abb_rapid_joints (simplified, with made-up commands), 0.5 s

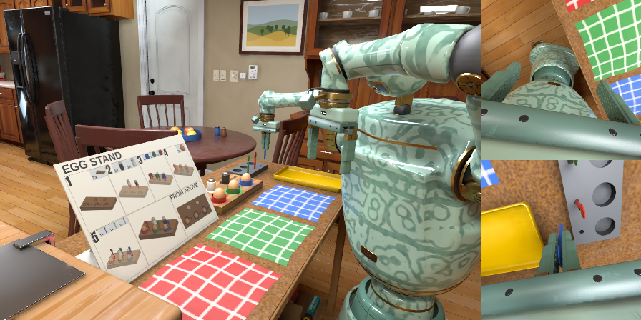R joints 83 132 -79 93 136 -101 -46, 147 -693 915, -1 0 -100, 63 -78 0, 6. L joints 148 16 -92 112 164 -103 125, 348 13 1064, 0 0 -100, 0 -100 0, 110. Torso joints 193. Base. Camera 788 571 1252, -37 -89 -28, -93 37 4
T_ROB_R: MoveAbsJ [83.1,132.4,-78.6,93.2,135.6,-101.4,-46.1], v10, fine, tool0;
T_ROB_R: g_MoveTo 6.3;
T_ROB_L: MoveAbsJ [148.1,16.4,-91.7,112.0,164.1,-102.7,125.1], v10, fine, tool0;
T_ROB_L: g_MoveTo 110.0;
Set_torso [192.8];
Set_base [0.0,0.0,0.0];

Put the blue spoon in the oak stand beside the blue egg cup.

T_ROB_R: MoveAbsJ [77.0,131.2,-71.8,111.4,135.1,-96.3,-28.1], v300, fine, tool0;
T_ROB_R: g_MoveTo 4.2;
T_ROB_L: MoveAbsJ [148.0,16.5,-91.7,112.1,163.9,-102.6,125.1], v10, fine, tool0;
Set_base [0.0,-0.1,0.0];
